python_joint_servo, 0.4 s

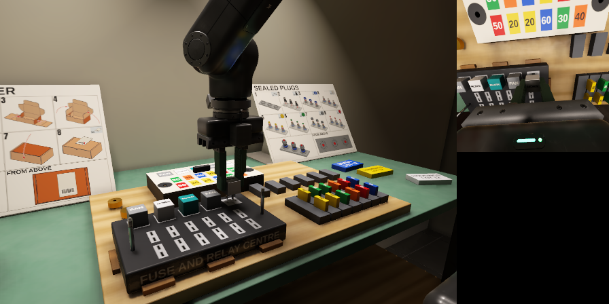R joints -30 39 97 0 43 32, 478 168 91, 0 0 -100, -3 -100 0, 27. Torso joints 466. Camera 71 415 270, 83 -50 -25, -51 -86 0
arm.servo_j([-0.526, 0.685, 1.698, 0.003, 0.757, 0.550])
arm.gripper.move(0.027)
torso.move(0.466)

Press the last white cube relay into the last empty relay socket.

arm.servo_j([-0.524, 0.682, 1.702, 0.003, 0.755, 0.548])
arm.gripper.move(0.000)
